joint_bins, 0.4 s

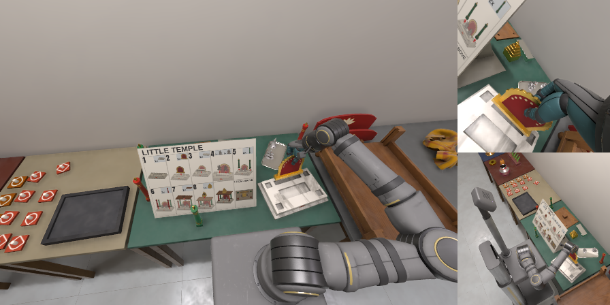R joints 101 83 104 122 -79 73 10, 394 -139 155, -22 -1 -98, 95 23 -22, 0, tips 13 33 104, 18 45 105, 4 45 105. Torso joints 510. Base. Camera 15 149 717, 62 -7 -78, -12 -99 0

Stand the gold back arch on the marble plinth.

130 131 120 129 123 121 125 0 128 128 128 128 128 128 128 128 128 128 128 128 128
